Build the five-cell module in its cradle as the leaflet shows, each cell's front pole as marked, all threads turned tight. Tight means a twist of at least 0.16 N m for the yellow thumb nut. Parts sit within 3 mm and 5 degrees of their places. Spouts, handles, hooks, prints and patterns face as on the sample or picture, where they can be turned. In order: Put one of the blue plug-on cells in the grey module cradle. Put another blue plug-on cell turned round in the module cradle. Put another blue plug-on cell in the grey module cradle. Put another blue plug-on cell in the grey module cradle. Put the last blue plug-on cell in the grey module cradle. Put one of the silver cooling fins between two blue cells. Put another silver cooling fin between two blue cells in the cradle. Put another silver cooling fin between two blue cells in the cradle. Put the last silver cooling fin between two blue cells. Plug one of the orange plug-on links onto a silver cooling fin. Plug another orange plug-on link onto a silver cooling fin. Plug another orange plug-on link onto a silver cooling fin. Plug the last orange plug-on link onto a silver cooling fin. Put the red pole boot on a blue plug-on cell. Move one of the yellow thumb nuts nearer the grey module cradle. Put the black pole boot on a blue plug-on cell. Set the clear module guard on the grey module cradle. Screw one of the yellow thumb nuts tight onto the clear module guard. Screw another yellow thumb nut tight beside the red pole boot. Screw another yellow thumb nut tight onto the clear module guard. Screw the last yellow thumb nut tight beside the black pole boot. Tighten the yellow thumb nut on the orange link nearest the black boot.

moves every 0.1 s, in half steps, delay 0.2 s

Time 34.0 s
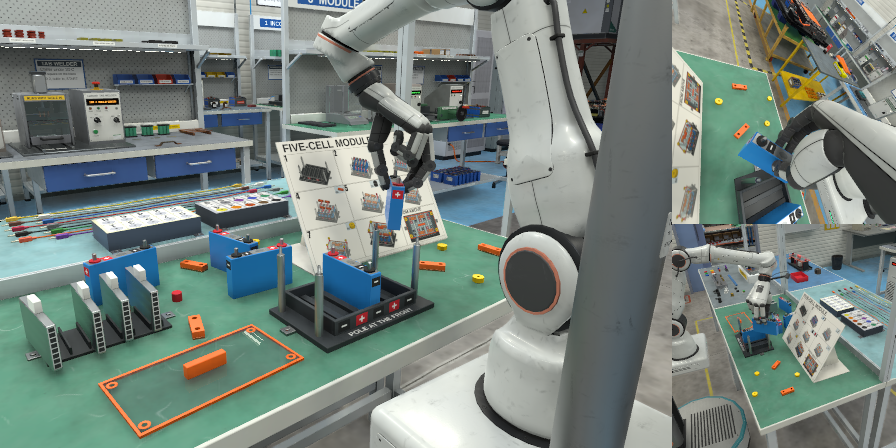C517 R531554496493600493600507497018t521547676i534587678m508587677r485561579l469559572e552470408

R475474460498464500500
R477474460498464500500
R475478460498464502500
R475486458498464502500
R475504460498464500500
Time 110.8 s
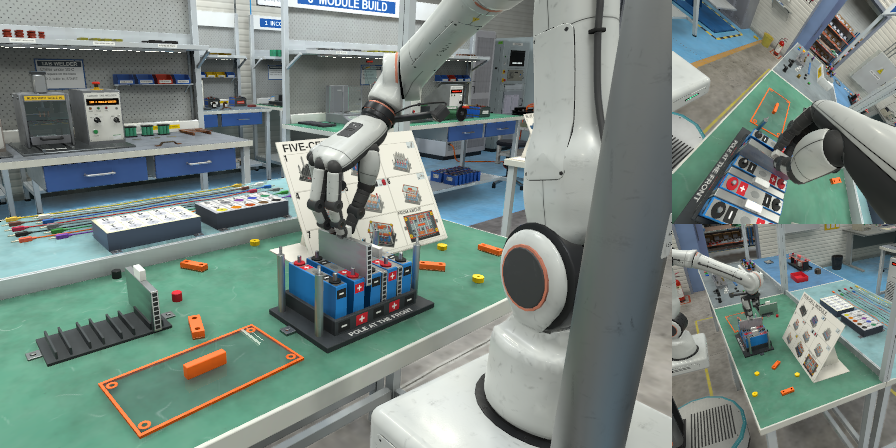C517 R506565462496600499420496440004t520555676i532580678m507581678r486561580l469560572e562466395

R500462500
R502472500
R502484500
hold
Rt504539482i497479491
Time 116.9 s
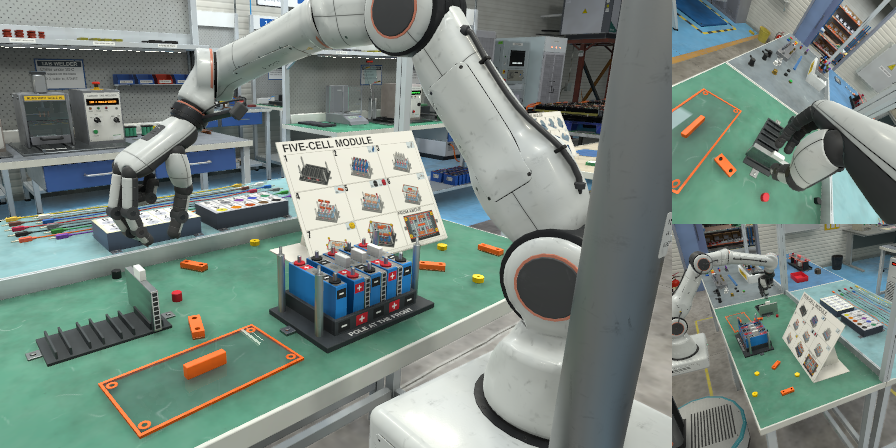C517 R422568455501600500422501438029t522541677i533591678m509591678r486557593l470555584e525483415

R492526500
hold
hold
R502498502
hold
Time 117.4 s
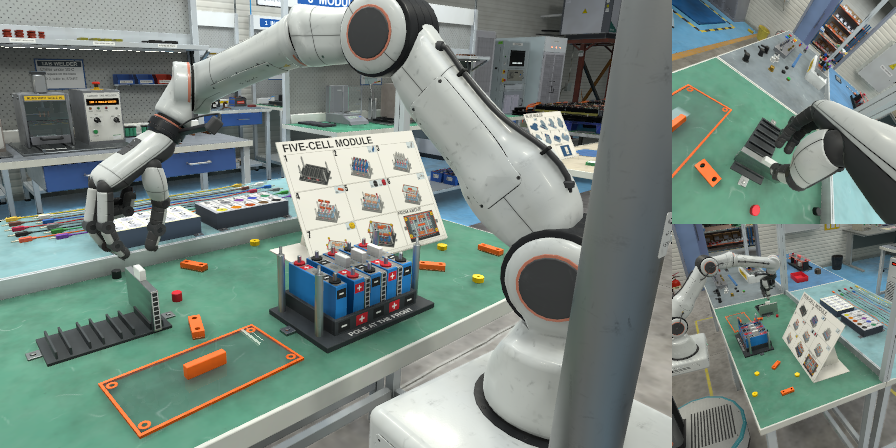C517 R415573455501600500422500438029t522541677i533591678m509591678r486557593l470555584e518489418

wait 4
R504496501
hold
R504498499
hold
hold
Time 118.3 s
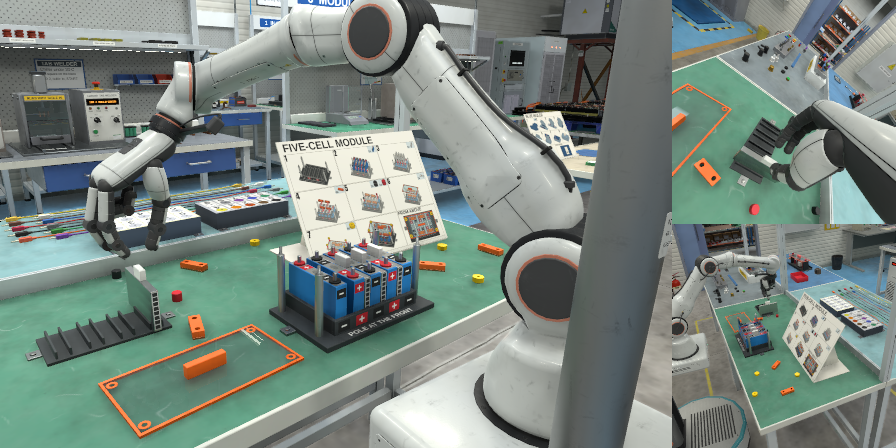C517 R415573455500600500422500438029t522541677i533591678m509591678r486557593l470555584e518489418

R504510499
R506524499
R505534497
R503534497
R502526500
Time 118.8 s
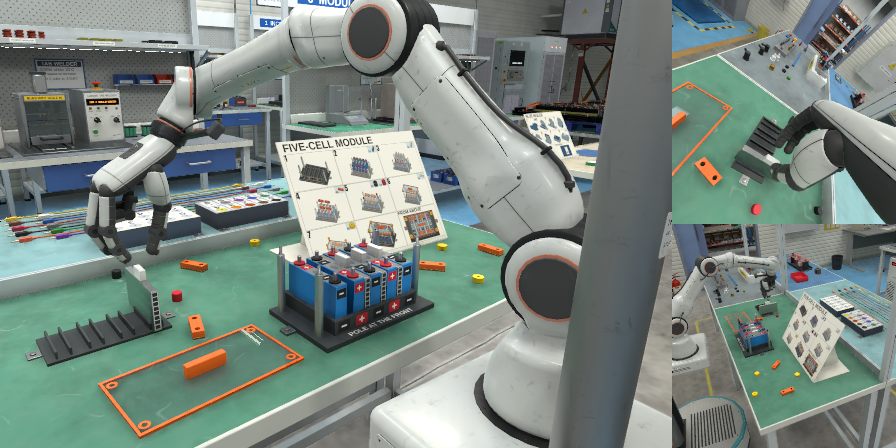C517 R415576455500600500422500438029t522541677i533591678m509591678r486557593l470555584e518489418

R502516500t499504500i500498500m500498500
R504510499t499506500i500495500m500495500
R504508499t500506499
Rt500506500i500495500m500495500
Rt500505500i500495500m500495500
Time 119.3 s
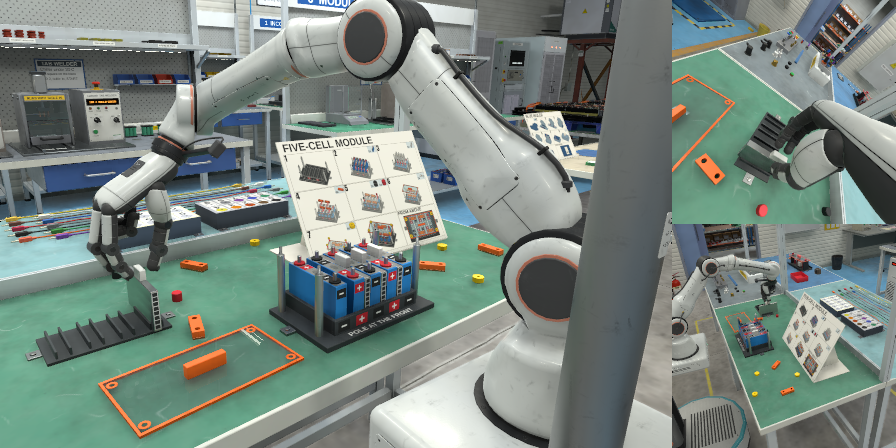C517 R415583454500600500422500438024t521544677i534590678m509589678r486557593l470555584e517490419

R502498500i500495500m500495500
Rt500505500i500495500m500495500
Rt500505500i500495500m500495500
Rt500500499i500497500m501500500
Rt501515494i499493497m500494496r500500499l501501499
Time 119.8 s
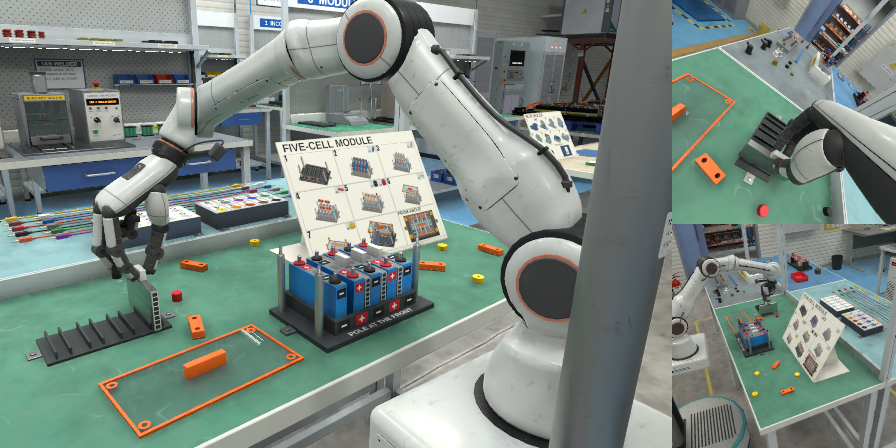C517 R415584455500600500422500438009t521551677i534582678m509582678r486557593l470555584e517491419

Rt503531487i497487494m499487493r500500496l501501496
Rt505542481i496482492m498481490
Rt505540482r500500496l501501496
R504494499i496481492r499500496l501501496
R504478499r499500496
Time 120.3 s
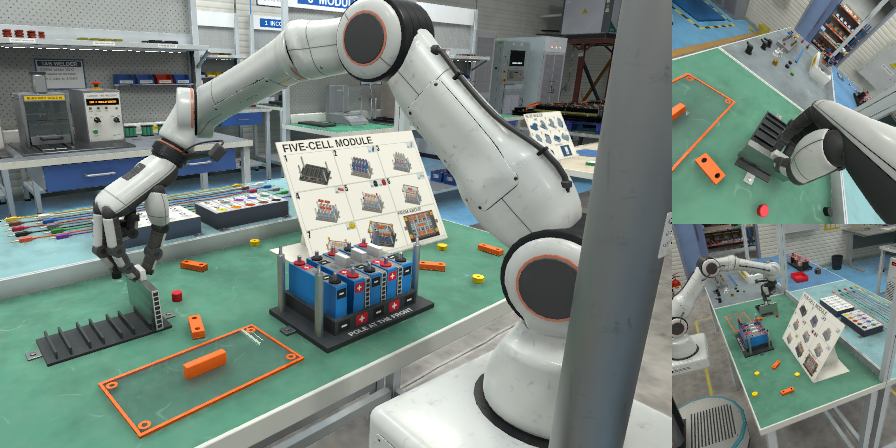C517 R415584455500600500422500438005t521554676i533580678m509580677r486557590l470556581e517491419

R506458499t505538483r500501496l500501497
R514432499r500501496l500500497
R527416500
R547414500r500501496l500501497
R567424500502500502500
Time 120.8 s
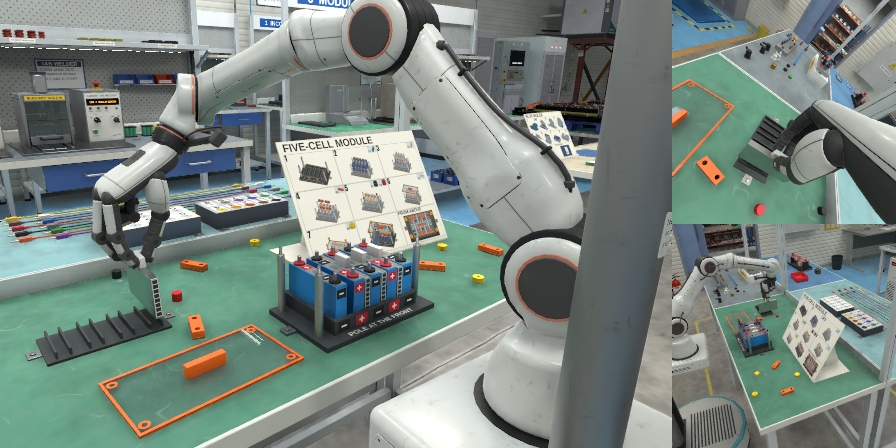C517 R416576454500600500422500438004t521554676i533580678m508580677r486558584l470558576e519488417

R585442498
R598456497502500500500r499502498l500501499
R602468498502500500500
R602474498
R604474498500500500500
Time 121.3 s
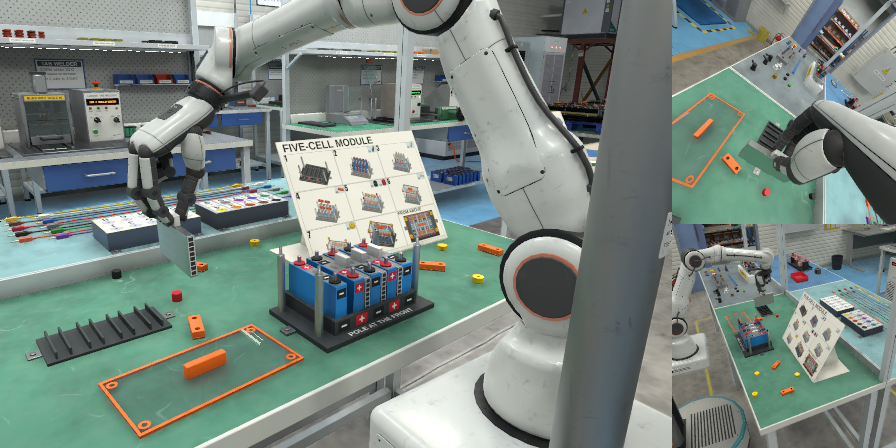C517 R435558455498600502421500438004t521554676i533580678m508580677r486559580l469559573e535476410

R604474498500500500500
R604474498502500500500
R606474497
R603474496502498498500
R602476498502498498500
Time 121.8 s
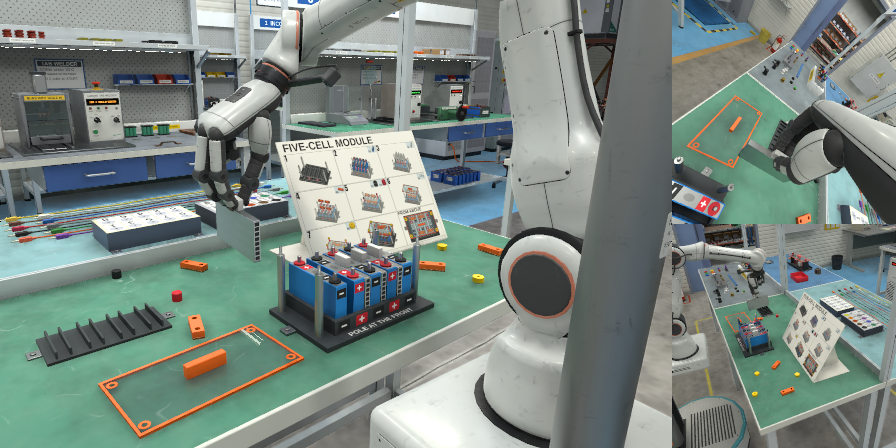C517 R462551455495600504421499438004t521554676i533580678m508580677r486560580l469559573e553467398

R602478498502500498500
R600484499
R584510498500500498500
R561538499
R533544499
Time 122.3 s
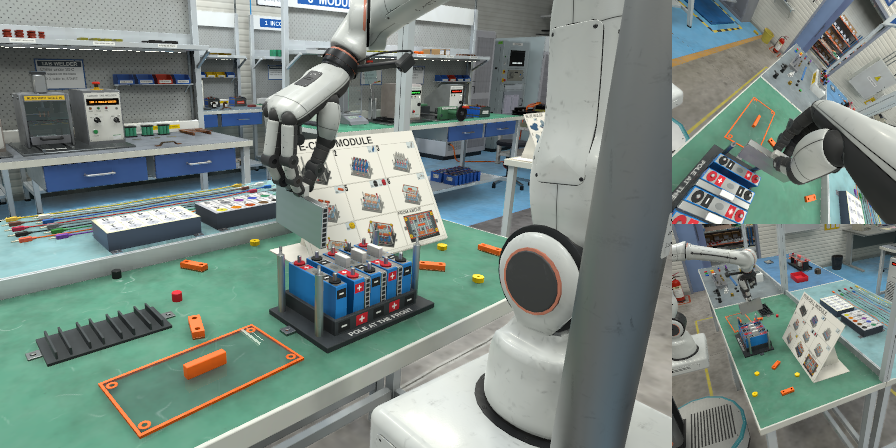C517 R490545455493600507421499438004t521554676i533580678m508580677r486560580l469559573e565465385

R512534499
R502518500
hold
R502500500
hold
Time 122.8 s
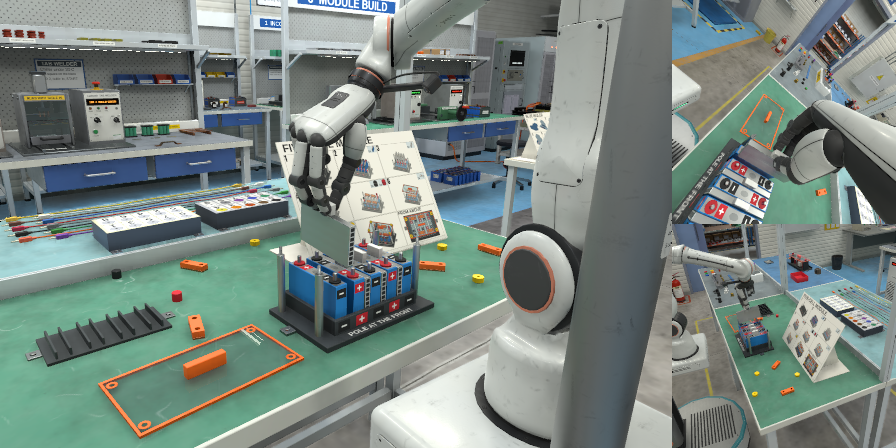C517 R498553455494600506421499438004t521554676i533580678m508580677r486560580l469559573e566465384

hold
hold
hold
R500498500
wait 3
R502506500499498504500
R504516501497498507500
R504530501
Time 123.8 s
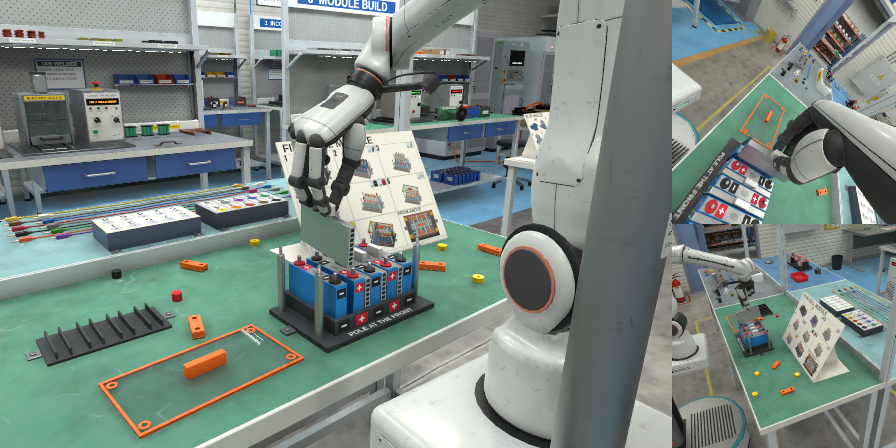C517 R498554455494600506422499438004t521554676i533580678m508580677r486560580l469559573e565465384

R502540500
R502550500
R502556500
R502552500500500502500
R502542498
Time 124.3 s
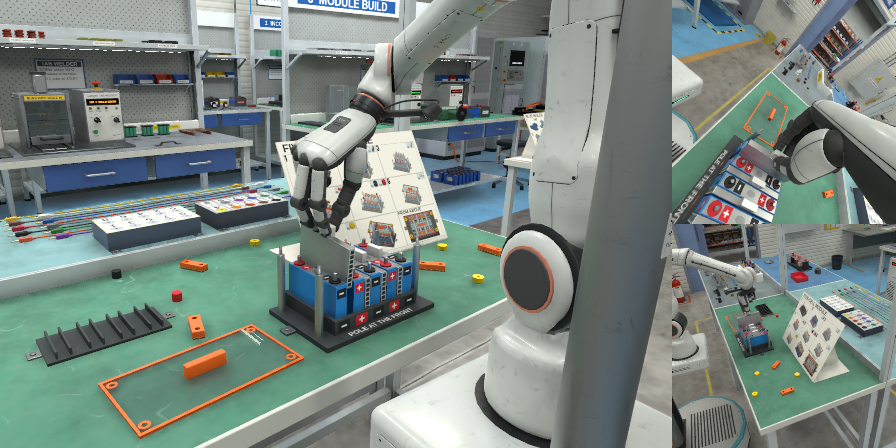C517 R498565455492600505422497438004t521554676i533580678m508580677r486560580l469559573e564465387

R502530498
R502522498
R505518495
R507518492
R503518497498500498500
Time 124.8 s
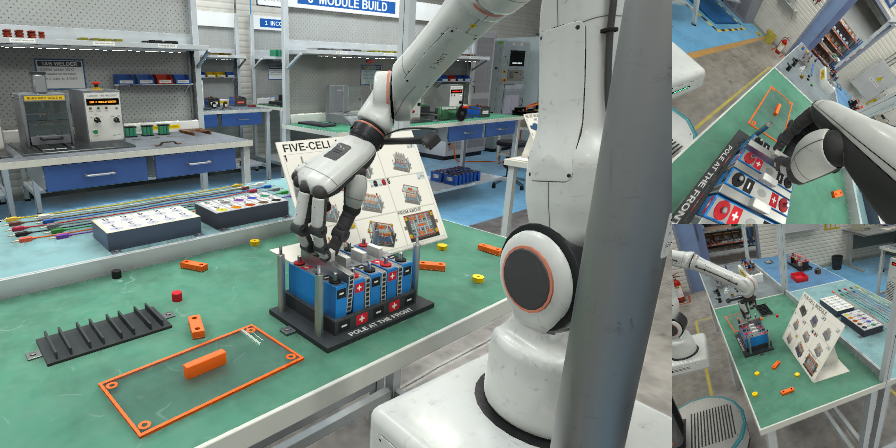C517 R498575455491599505422496438004t521554676i533580678m508580677r486560580l469559573e563465391

R497516505495500495500
R492516512492500492500
R490514512490500492500
R495508507
R500502502
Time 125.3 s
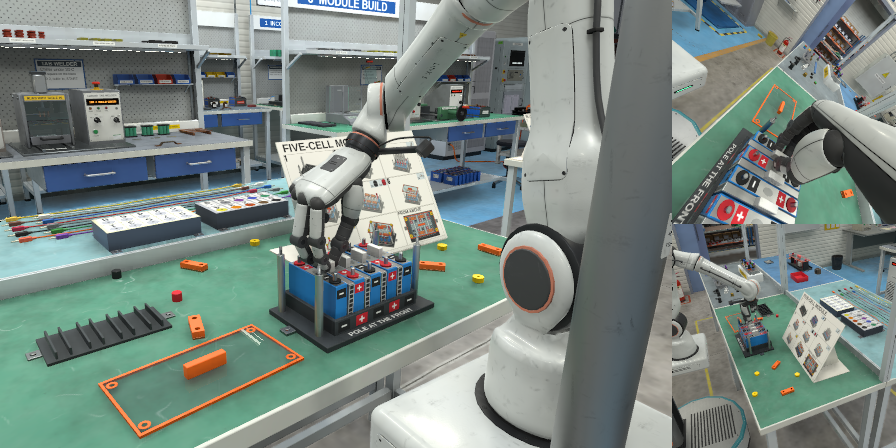C517 R498580455496600500422497438004t521554676i533580678m508580677r486560580l469559573e560466396

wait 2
Rt502519493i499490496m500490495
R502500500t499500500i500499500m500499500
R502498500t500499500i500501500m500501500
Rt500499500i499502500m499501500
Rt500499500i499502500m500502500
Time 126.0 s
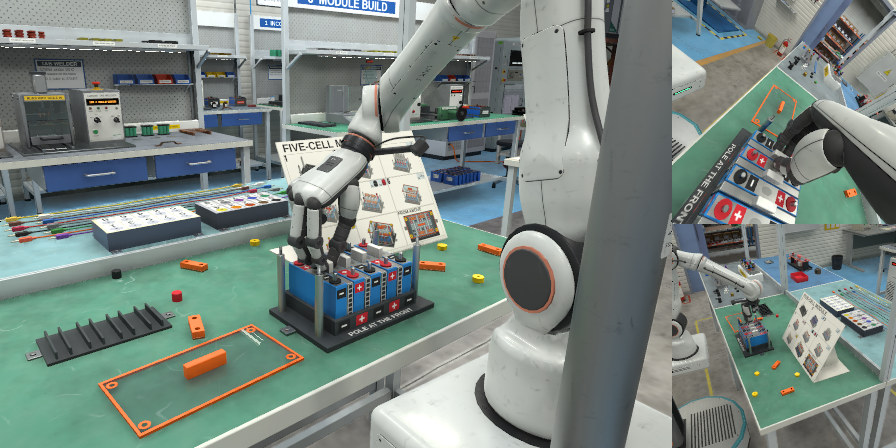C517 R497580456497600498422496438007t521553676i533581678m509581678r486560580l469559573e559467399

Rt500498500i500502500m500502500
Rt500493500i500505500m500506500r500500504l501498503
Rt501492500i501504500m500505500r500498505l500498504
Rt501492500m500502500r500497511l501497508
Rr500498508l500499504
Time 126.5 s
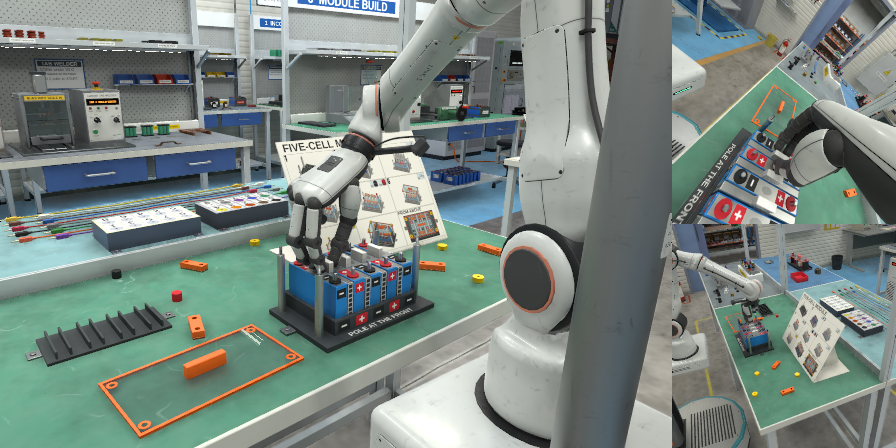C517 R497580456497600499422496438018t521547676i533587678m508588678r486559583l469558575e559467399

Rt501496501r500499506
Rr500500503l501500502
Rt501498501m501500500r500500503l501500502
Rl501500502
Rl500500503
Rt500499501
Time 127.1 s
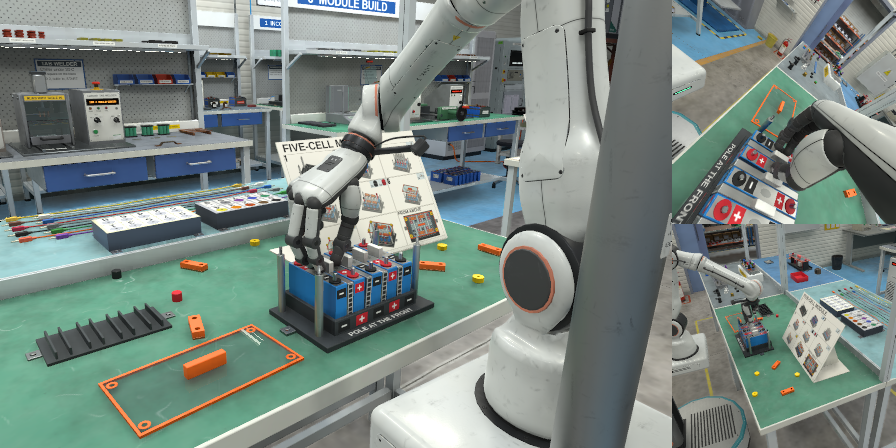C517 R497580456497600499422496438022t521544676i533587678m509587678r486557592l469556581e559467399

hold
Rt500499501l501499501
R502486500t500499501
R500468500
R489444498500502500500
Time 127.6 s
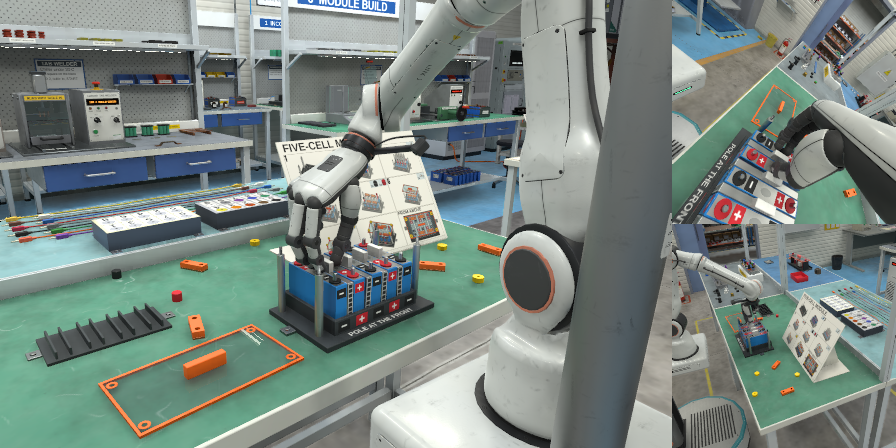C517 R497579456497600499422497438021t521545677i533587678m509587678r486557594l470556584e559467399

R476426493500504500500t500500499m500501500
R450434488500508500500t500496499i500506500m500506500
R423462484500512498500t500492499i500509500m500509500
R407494479500514498500t500493500
R401514479500514500500
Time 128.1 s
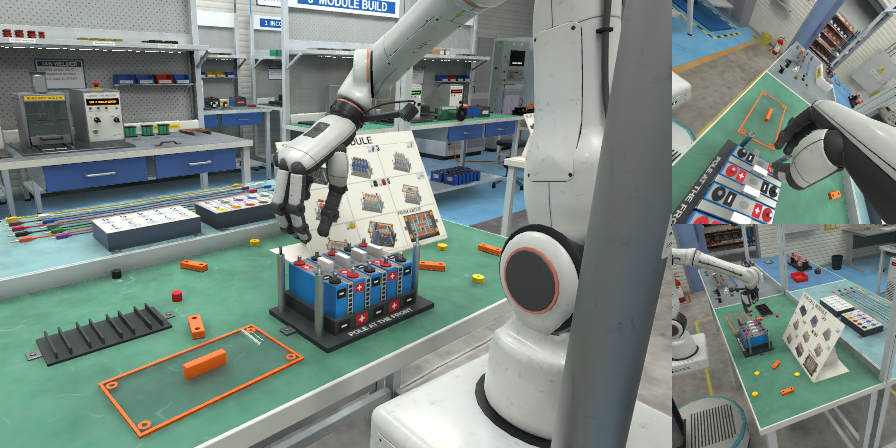C517 R487564454498600499418498442030t521540677i533592678m509592678r486557594l470555584e560466393

R404526480500514502500
R405528480502514502500
R405530480502516502500
R403534478502516502500
R412546480501514504500
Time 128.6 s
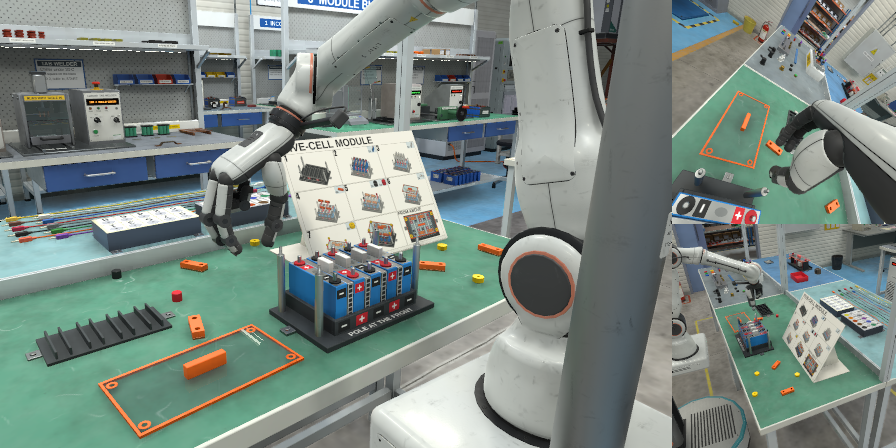C517 R463570449501600499412500453038t521536677i533596678m509596678r486557594l470555584e554467397

R422560482501512504500
R445572490501508504500
R468578493501506504500
R487564497
R500544498
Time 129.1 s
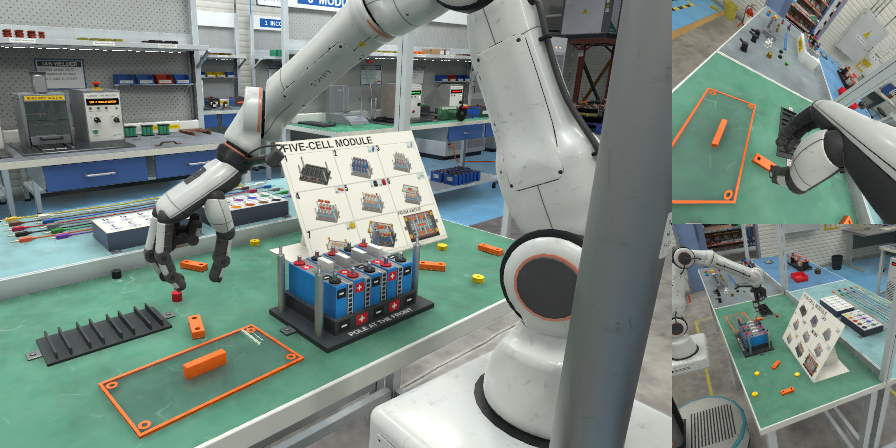C517 R442585445502600499407501462038t521536677i533596678m509596678r486557594l470555584e541471403

R504522499
R504508499
hold
hold
hold
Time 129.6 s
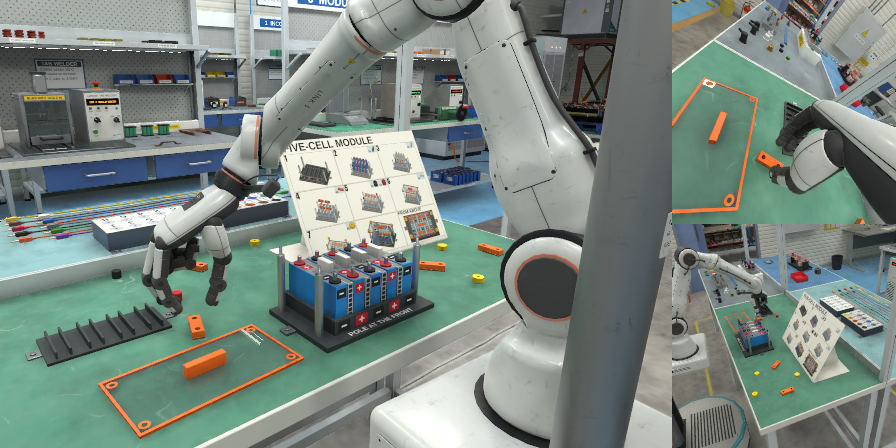C517 R441594444500600500407500463038t521536677i533596678m509596678r486557594l470555584e537474406

R504512499
R504526499
R504534499
R504534499
R504526499
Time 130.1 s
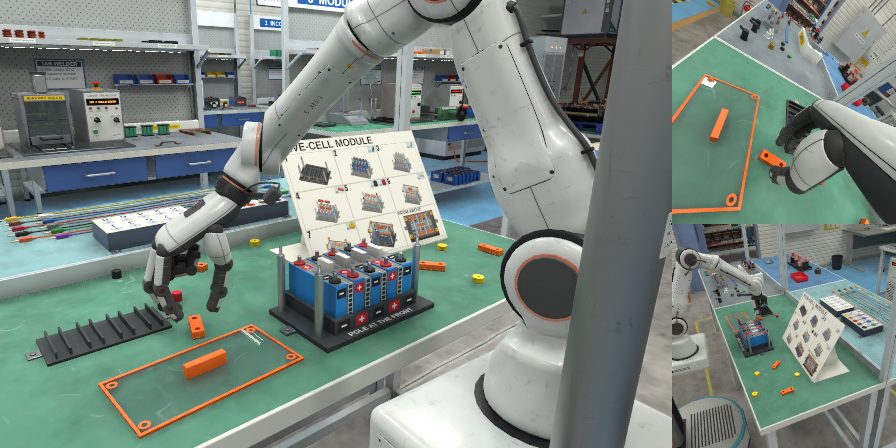C517 R441598444500600500407500463038t521536677i533596678m509596678r486557594l470555584e536474407

R502516500t500505500i500497500m500497500
R502512500t500507500i500495500m500495500
R502510500i500495500
Rt500505500i500495500m500495500
Rt500505500i500495500m500495500
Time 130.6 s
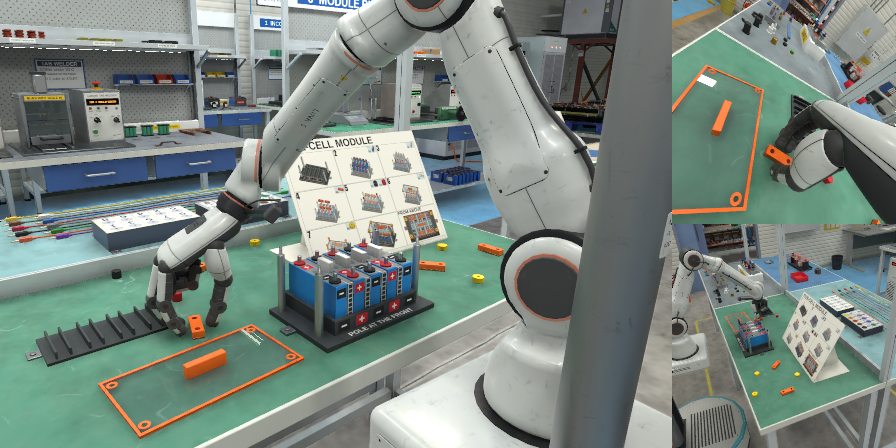C517 R442604444500600500407500463030t521541677i533593678m509593678r486557594l470555584e533476409

Rt500505500i500495500m500495500
R502502498t500506500i500495500m500495500
Rt500507499i500494500m500495500
Rt500507499i500494500m500495500
Rt501509498i500496499m499497499
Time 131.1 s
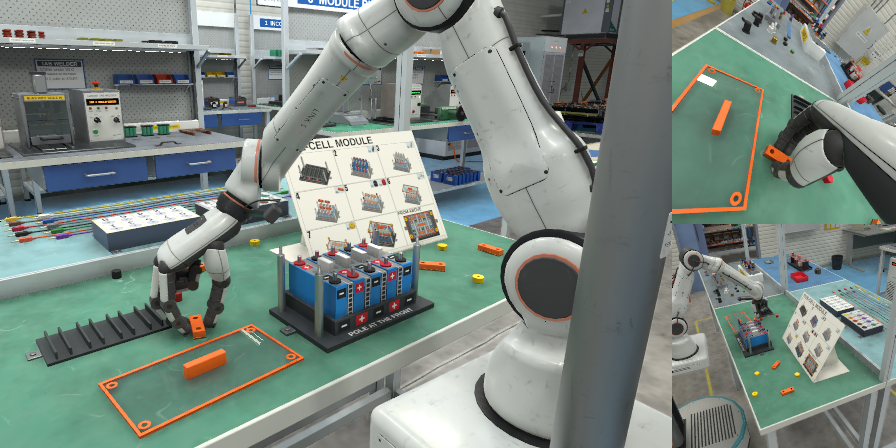C517 R442604444501600500407501463019t521545678i534586678m509586678r486557594l470555584e533476409

Rt502525492i498490496m499491495r500501497l500501497
Rt504540484i497484493m499484492r500500496l501500496
Rt505544481i496481492m499481491r500500496l501501496
R502498500i496480492m498480491r500500496l501501496
R504480501r500500496
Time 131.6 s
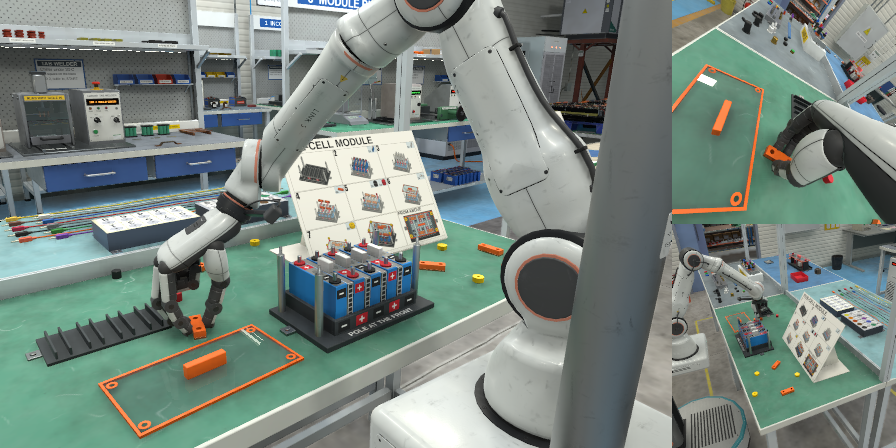C517 R442604444501600500407501463014t521548677i534583678m509584678r486557590l470556581e533476409

R508460507500504500500m499480490r500501496l500501497
R521444522500514500500r500501496l500501497
R537440537500524500500
R550450549500532502500r500501496l500501497
R553464554500536502500
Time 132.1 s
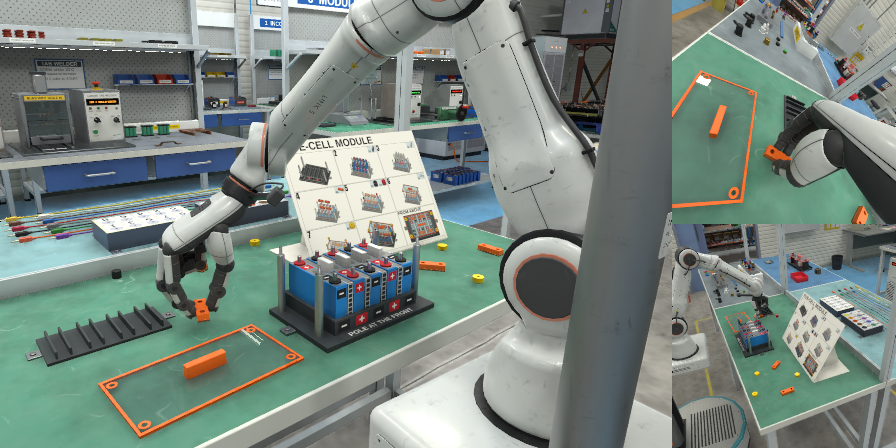C517 R444596448500600500405500470014t521548677i533583678m510584678r486558585l470558576e537474406

R555472556500536500500m497480490r499501497l500501497
R557470555500538498500
R558470551502538498500r499502498
R561472546502536500500
R562470540502536500500
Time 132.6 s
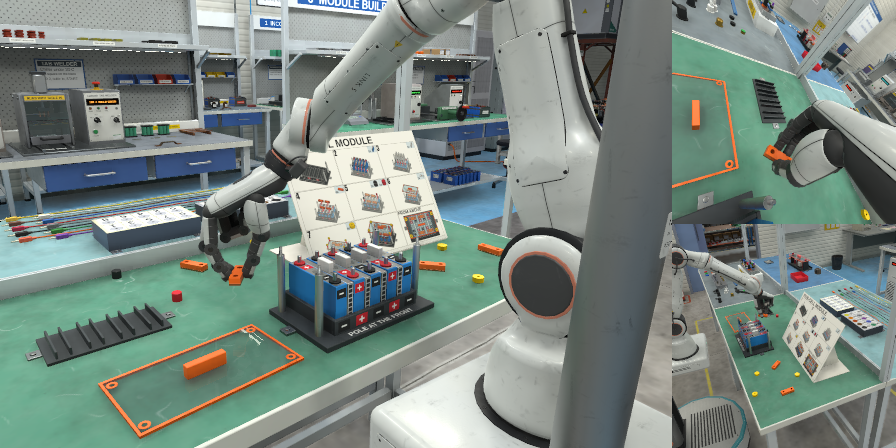C517 R459586463499600499400499505014t521548677i533583678m508584678r486559580l469559573e549469401

R565470537502538500500
R570470530502538498500
R571472525502536498500
R572472521502536500500
R575472516502536498500
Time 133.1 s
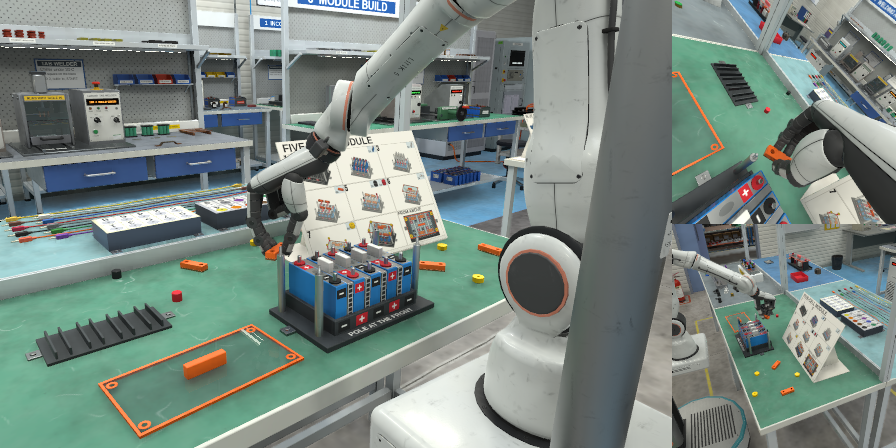C517 R476578473498600500408498539014t521548677i533583678m508584678r485560580l469559572e560465391

R579470514502536498500
R578472512502538498500
R576478512500536498500
R570488511500532498500
R544506507501520496500
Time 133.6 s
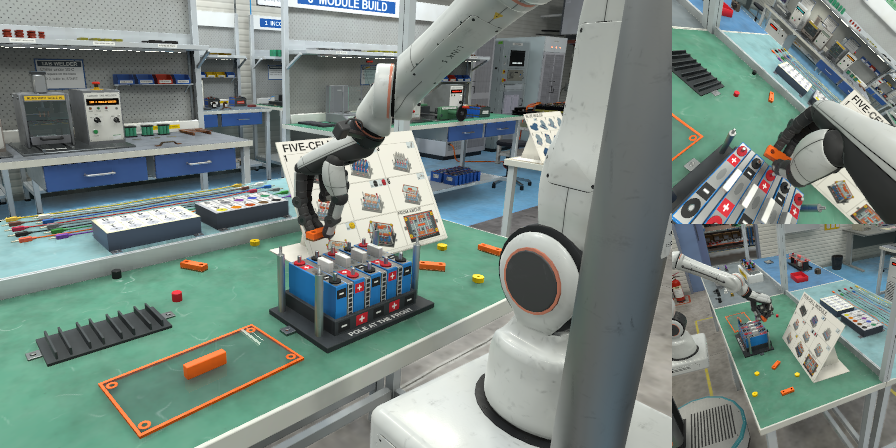C517 R497571478497600501428497569014t521548677i533583678m508584678r485560580l469559572e569465376

R521522502501510496500
R504520501
hold
hold
hold
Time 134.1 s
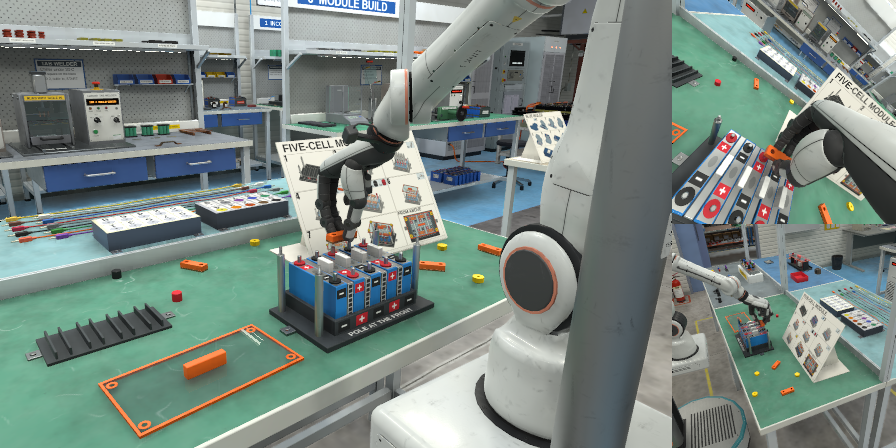C517 R505574479498600501438498578014t521548677i533583678m508584678r485560580l469559572e571465372

R500504500500498498500
R500508500498496498500
R500510500
R502510500
R502508498
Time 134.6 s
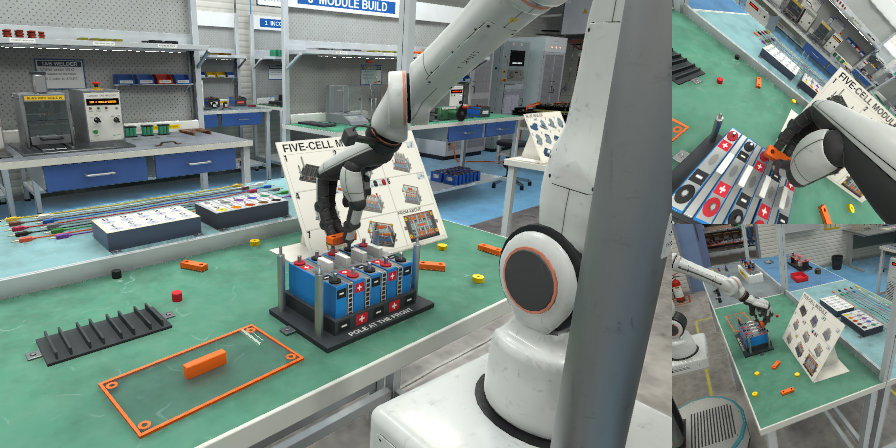C517 R505575479499600500436499577014t521548677i533583678m508584678r485560580l469559572e571465373

R502506500
R500506500
R500508500
hold
hold
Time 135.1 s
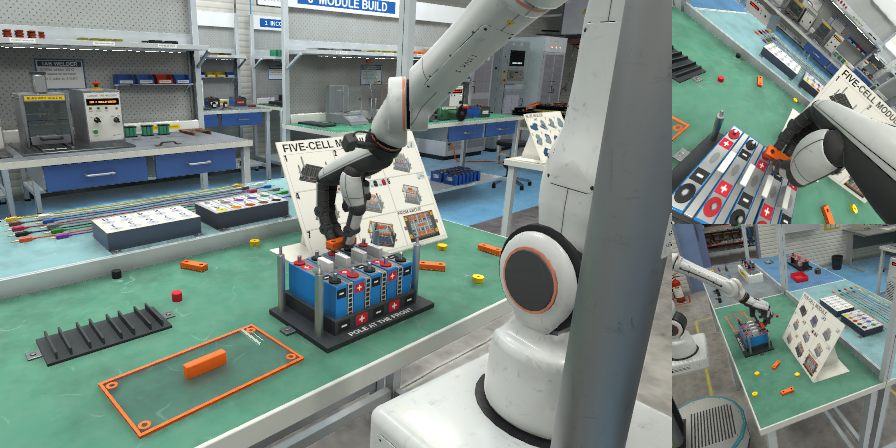C517 R504577479499600500436499577014t521548677i533583678m508583678r485560580l469559572e570465374

hold
R502508500
R502518500
R502520500
R502520500
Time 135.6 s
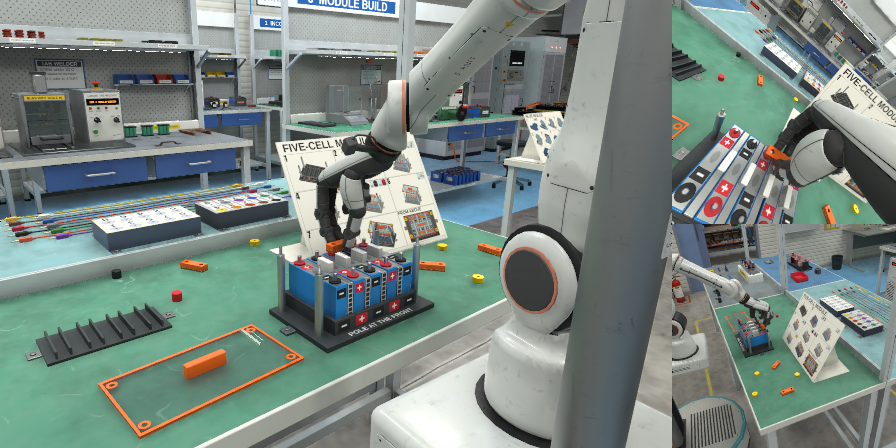C517 R505579479500600500436499577014t521548677i533583678m508583678r485560580l469559572e570465375

R504526499495500503500
R504530501490500508500
R504534501490500508500
R504536499
R502538498503500495500
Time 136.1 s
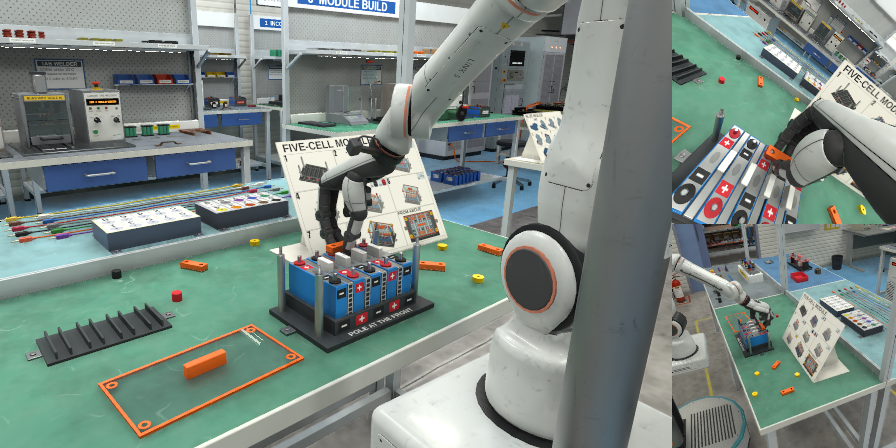C517 R505580479495600497436499577013t521548677i533583678m508583677r485560580l469559572e569465377

R499538494509500486500
R498538492510500481500
R499538494509500484500
R499538494506500489500
hold
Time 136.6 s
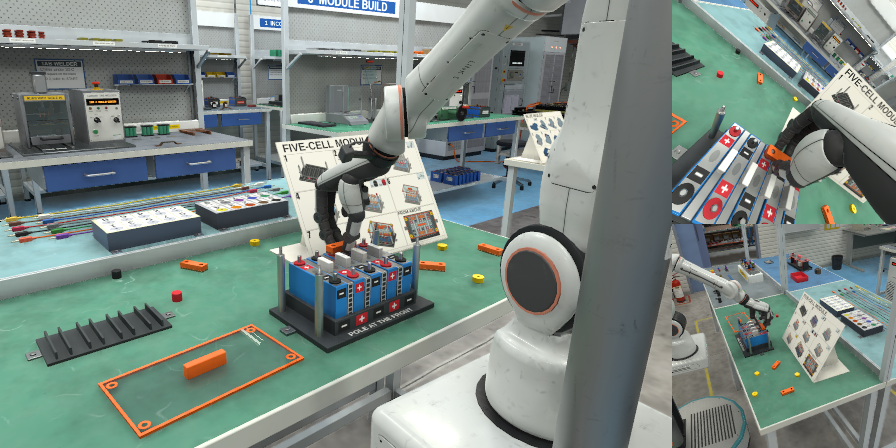C517 R504580479503600504436498577013t521547677i533582677m508582676r485560580l469559572e569465376

hold
hold
R506532499493498504500t503525492i499490497m500490496
R508524500488498511500t500502500i500499500m500499500
R506516501490500508500t500499500i500501500m500501500
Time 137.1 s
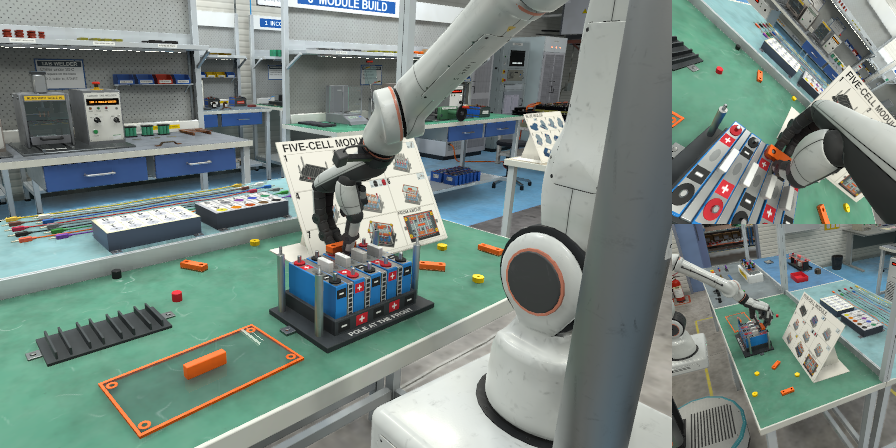C517 R504580479504600505436499577014t521547677i533582677m508582676r485560580l469559572e570465376

R504508499495500503500t499499500i499501500m500501500
R503502497t500498500i499501500m500502500
R502496498t500497500i500502500m500502500
R502496498t500495500i500506500m500506501r500498503l500499502
Ri501507500m500506501r500498509l501497507
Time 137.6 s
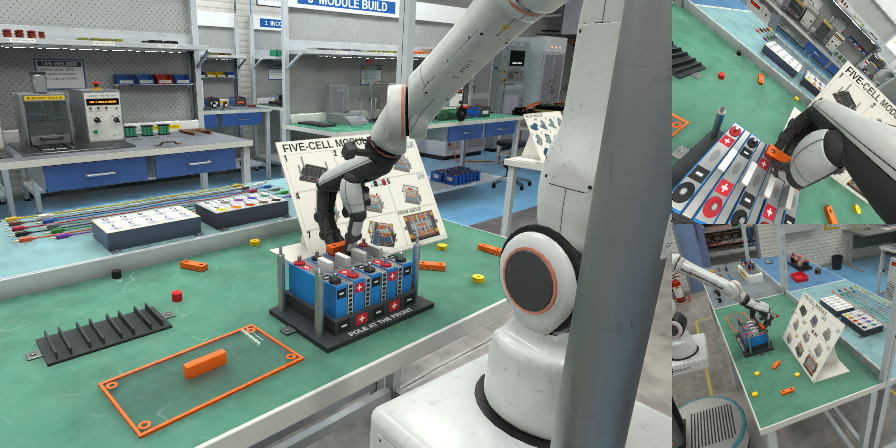C517 R505580479500600500436500577019t521545677i532585678m509585677r485560580l469559572e569465376

Rt500496500i501504500m500504501l500498505
Rt501496500r500499505l502497505
R502498500r500500503l501498504
R502484500r500500503l501498504
R504464501500502500500t500494500i500503500m500503500r500500503
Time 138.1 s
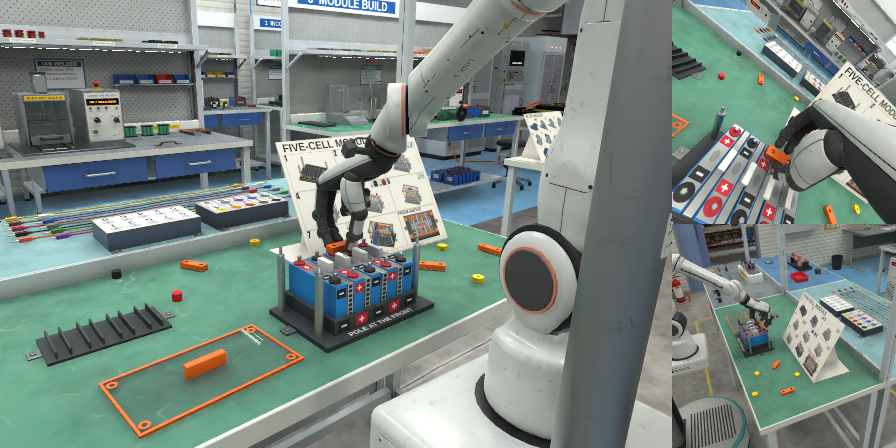C517 R505579479500600500436500577026t521543676i534591678m509591678r486557588l470556579e569465376

R519444510500508500500t500491500i500506500m500506500r500500503l501500502
R536436525500516500500t500494500r500500503l501501502
R555460537500526500500t500499500
R572490548500532500500l500501501
R577510553500534498500
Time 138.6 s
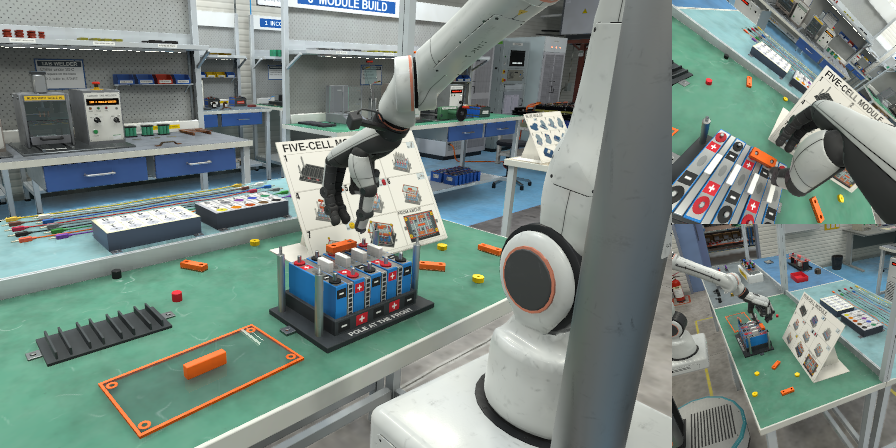C517 R510568483499600501443499582041t521534676i534596678m509596678r486557593l470555584e571465370

R577516553500536498500
R577520553502536498500
R579520550502536498500
R581520552502536498500
R579518552502536498500
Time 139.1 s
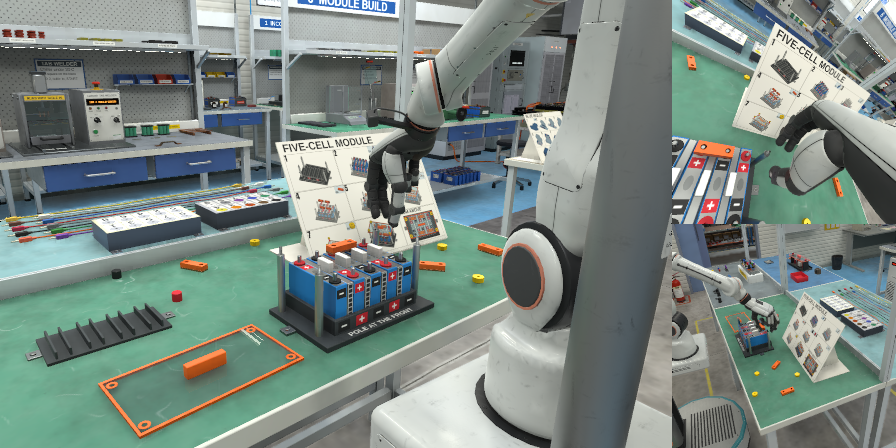C517 R530571497499600500473500596039t522536676i534597678m509597678r486558594l470555584e569465374

R579520552502536498500
R579520552501536496500
R579518552501536496500
R579518552502536498500
R579518550502536498500
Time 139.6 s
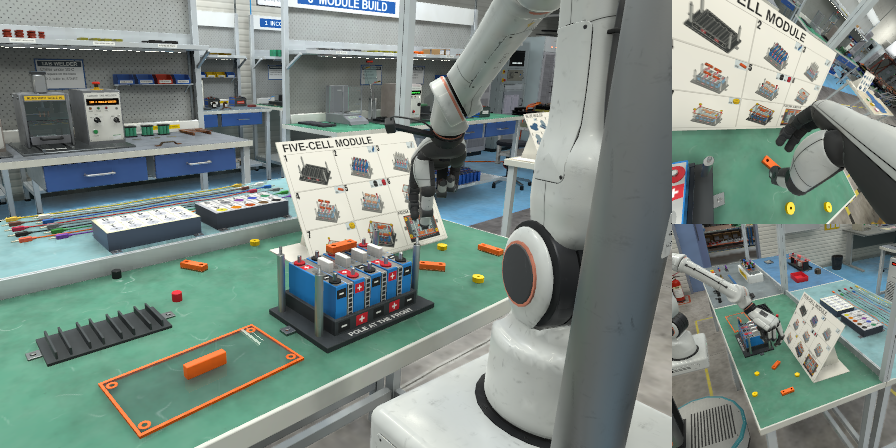C517 R551576511499600499507501600039t522536676i534597678m509597678r486558594l470555584e566465385

R579518550501538496500
R579518550501538496500
R579518550502536498500
R579520550503536497500
R579520552502536498500
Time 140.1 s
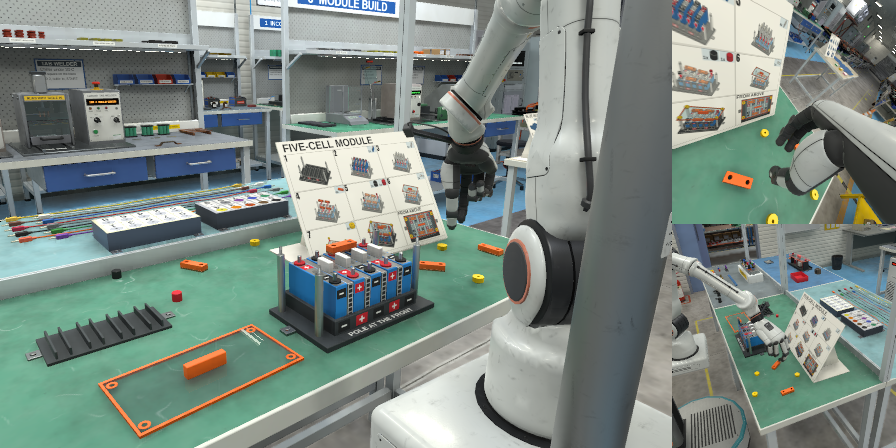C517 R572581526499600499540502592039t522536676i534597678m509597678r486557594l470555584e566467401

R579518552502536498500
R577518551502536498500
R569524544501532496500
R562532540501528496500
R538534524502518498500
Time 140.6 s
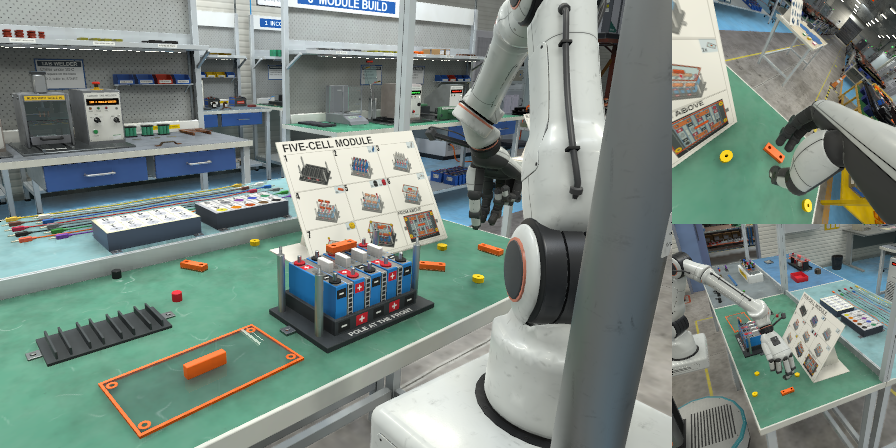C517 R593586540498600499568502573039t522536676i534597678m509597678r486557594l470555584e569473419

R516530509502508498500
R502518500
hold
R500500498
hold
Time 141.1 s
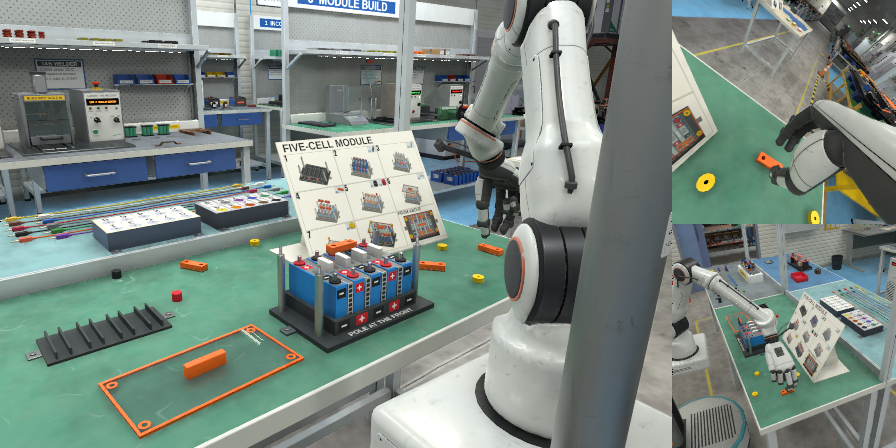C517 R600593545500600499576501565039t522536676i534597678m509597678r486558594l470555584e571479429

hold
hold
hold
R498498498
R497498497
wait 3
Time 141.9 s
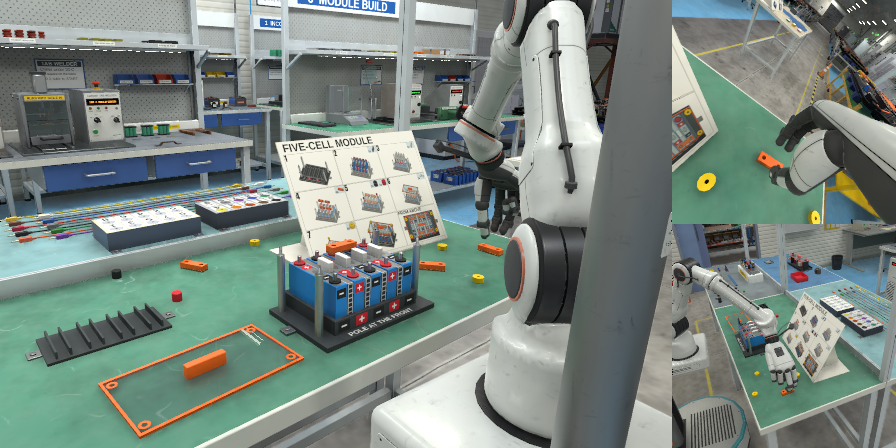C517 R600593545500600500576500565039t522536676i534597678m509597678r486558594l470555584e571479429

R500510498
R499524496500502500500
R499536496
R500534498
R499528496
R499518496t500502500i500498500m500497500
